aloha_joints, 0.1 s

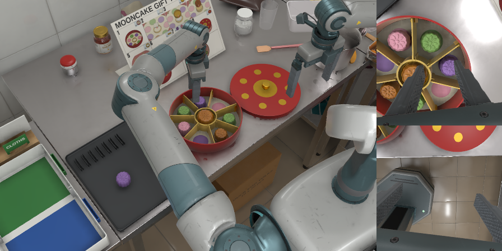R joints 108 59 -87 130 -71 98 -107, 440 -283 248, 0 0 -100, 0 -100 0, 128. L joints 99 5 -107 69 -76 77 -47, 693 -28 104, 1 0 -100, 95 -31 1, 53. Torso joints 708. Camera -117 444 1159, 53 -29 -80, -49 -87 0
[1.722, 0.093, -1.876, 1.202, -1.329, 1.350, -0.823, 0.41, 1.891, 1.026, -1.527, 2.270, -1.239, 1.703, -1.871, 1.00, 0.708]

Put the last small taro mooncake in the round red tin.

[1.752, 0.261, -1.885, 1.428, -1.357, 1.337, -0.844, 0.43, 1.891, 1.026, -1.527, 2.270, -1.239, 1.703, -1.871, 1.00, 0.708]
